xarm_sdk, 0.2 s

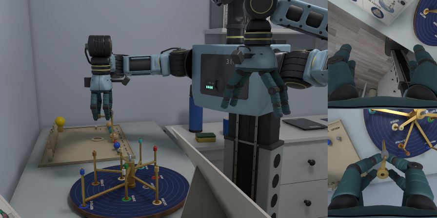R 449 -234 218, 0 -1 -100, 69 72 -1, 1, tips 19 -5 129, 19 12 130, -19 18 130, -19 -17 131. L 372 262 307, 0 0 -100, 0 -100 0, 112, tips 19 66 131, 19 -66 131, -19 -66 131, -19 66 131. Base. Camera 1007 615 448, -69 -70 -21, -71 70 0
right.set_servo_cartesian([449.0, -234.2, 217.6, -179.5, 0.6, 136.3])
right.set_gripper_position(6)
right.move_thumb(18.9, -5.4, 129.3)
right.move_index(18.6, 11.6, 130.5)
right.move_middle(-18.6, 18.0, 130.1)
right.move_ring(-18.6, -16.9, 130.7)
left.set_servo_cartesian([371.6, 262.1, 306.8, -179.9, 0.1, 0.0])
left.set_gripper_position(850)
left.move_thumb(18.6, 66.1, 131.0)
left.move_index(18.6, -66.1, 131.1)
left.move_middle(-18.6, -66.1, 131.1)
left.move_ring(-18.6, 66.1, 131.0)
base.move(0.0, 0.0, 0.0)

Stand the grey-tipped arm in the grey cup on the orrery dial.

right.set_servo_cartesian([443.3, -149.1, 223.1, -179.9, 0.2, 132.8])
right.set_gripper_position(0)
right.move_thumb(18.2, 19.8, 111.5)
right.move_index(18.6, -30.1, 96.7)
right.move_middle(-18.6, -22.8, 102.4)
right.move_ring(-18.6, 25.2, 101.0)
left.set_servo_cartesian([371.5, 262.3, 306.7, -179.9, 0.1, 0.0])
base.move(-0.1, 0.1, 0.0)
